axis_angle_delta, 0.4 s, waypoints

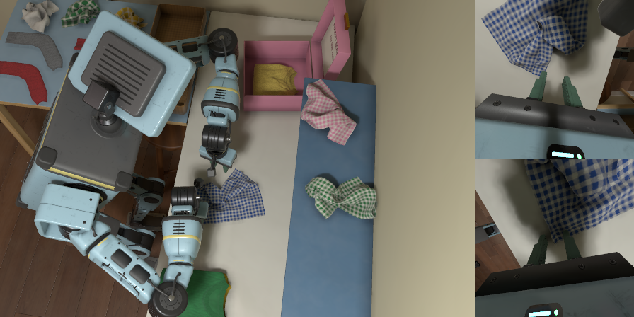R 348 -106 799, 6 4 -100, 100 0 6, 32. L 412 57 886, 3 1 -100, -96 28 -3, 32. Base. Camera 578 -639 2399, -7 43 -90, 99 13 -1

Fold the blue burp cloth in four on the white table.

right position: -0.6 -0.3 3.1; rotation: -0.06 0.13 -0.99 18.9
left position: 7.8 -4.5 -1.9; rotation: 0.04 0.04 -1.00 26.8
base: 0.0 0.0 0.0
